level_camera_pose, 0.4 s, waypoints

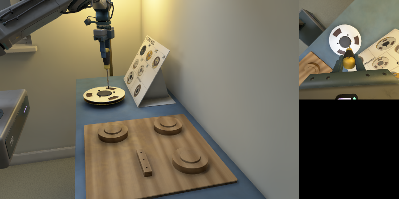R -206 287 1203, 1 100 0, 35 -1 94, 31. Base. Camera 1320, 0 40 92, 100 0 0
R449572551501600500535499594031 B500500500

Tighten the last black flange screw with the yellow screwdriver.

R453572549500600501442500581022
